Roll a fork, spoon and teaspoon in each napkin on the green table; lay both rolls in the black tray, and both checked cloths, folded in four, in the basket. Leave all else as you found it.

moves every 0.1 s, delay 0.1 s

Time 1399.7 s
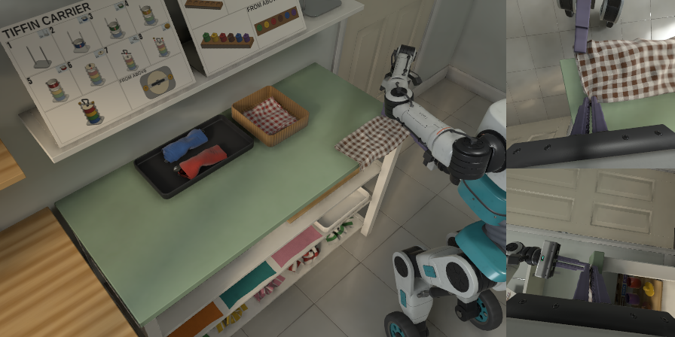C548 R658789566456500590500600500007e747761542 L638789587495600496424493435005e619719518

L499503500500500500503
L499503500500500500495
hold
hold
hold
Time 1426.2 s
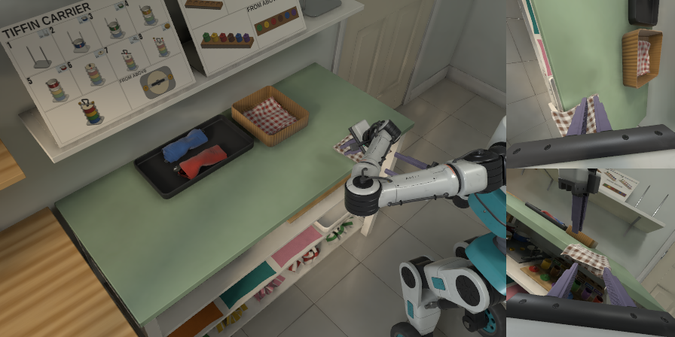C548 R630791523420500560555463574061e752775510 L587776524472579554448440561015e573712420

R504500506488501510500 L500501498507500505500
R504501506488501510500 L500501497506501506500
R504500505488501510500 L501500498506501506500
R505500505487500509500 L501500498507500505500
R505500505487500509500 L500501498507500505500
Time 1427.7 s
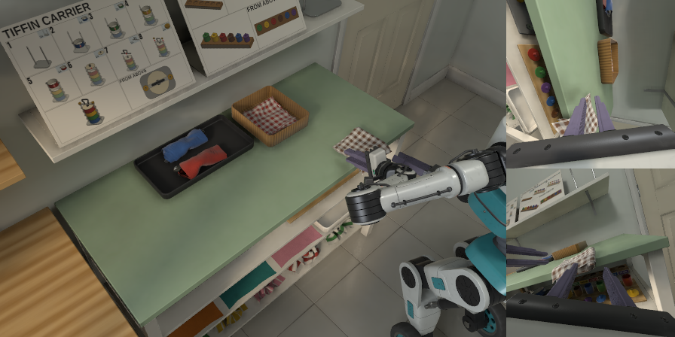C548 R637791531422500563554551567061e761777508 L589777518454540579473409531021e575716415

R500500501488500510500 L509503491507500506503
R500500500488501510500 L509504491507500506500
R500500500488501510500 L509504491507500506505
R500500500488501510500 L509504491506500505500
R500500501488501510500 L510505492506500505506
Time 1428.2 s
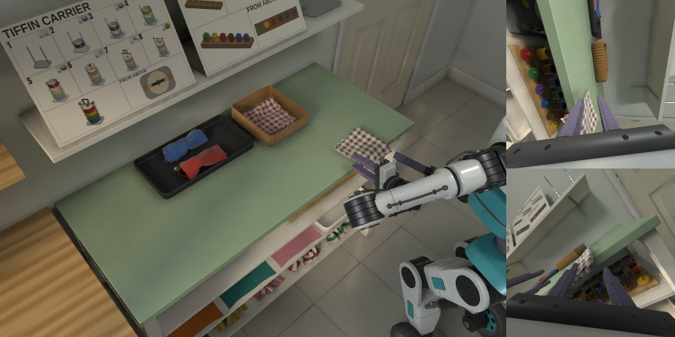C548 R637791532423499564542574552061e761777506 L594779513451524584484403519032e576725418

R500500501488500510500 L511506494505500505500
R500500500488500510500 L512507496504500504508
R501500500488501510500 L511508497504500503500
R500500500488501510500 L511509497504500503507e506518509
R500500501488500510500 L511509497503500503500
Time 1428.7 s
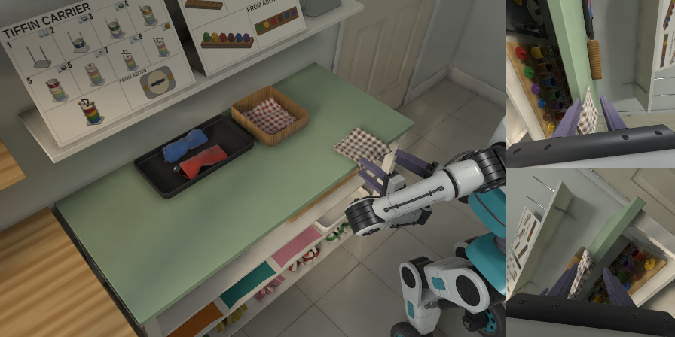C548 R637791532424499565527591532061e761778504 L600783510450512585492401509046e579735420

R500501501488500510500 L512508498503500503508
R500501500488501510500 L513510499503500503500
R500500500489501509503 L513510500503500503506
R500500501490501508500e499500500 L513511501503500502500
R500500500492500507500 L512510501502500502503
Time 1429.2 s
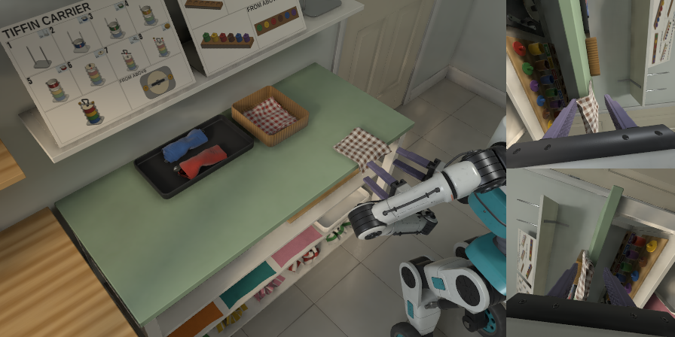C548 R637791532425500566508599510061e761779501 L607788509449503586498400503067e583745424

R500500500494500505500 L509508502501500501500
R500500500496500503500 L506505502501500500500
R500500500 L503503501
L501501500
hold
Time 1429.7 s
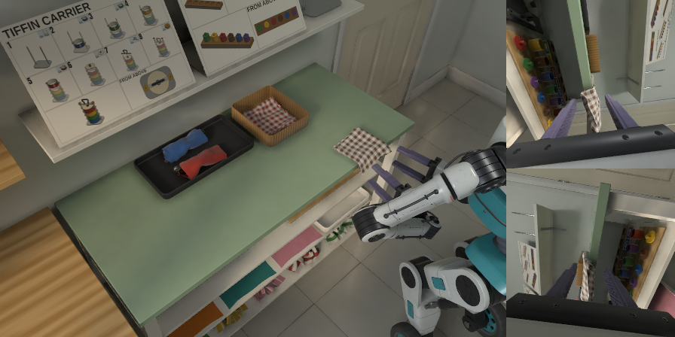C548 R637791532425500566500600500064e761779501 L611791510449500586500400500070e587752427

hold
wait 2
R499500501 L499500501
R498499501500500500497 L498500503
R496498502 L497500506
R495498502 L496501507
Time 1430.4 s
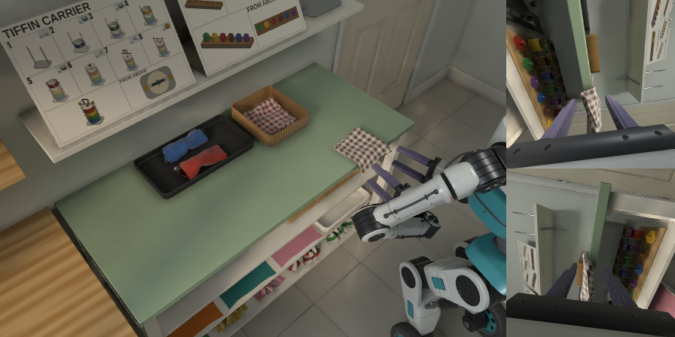C548 R637791532425500566500600500064e761779502 L611791511449500586500400500070e587751427

R494498503 L495501508
R493498503 L494500510
R492499504 L493500510
R493499505 L492500510
R493499506 L492500510
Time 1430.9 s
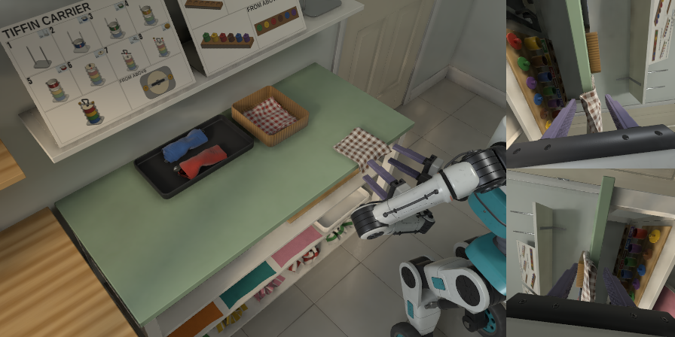C548 R633790534425500566500600500061e758779502 L608792516449500586500400500070e586751428

R493499507 L493500510
R493500508 L492500510e497497507
R493501508 L492500511
R494500506 L493500510
R495500505 L494500508
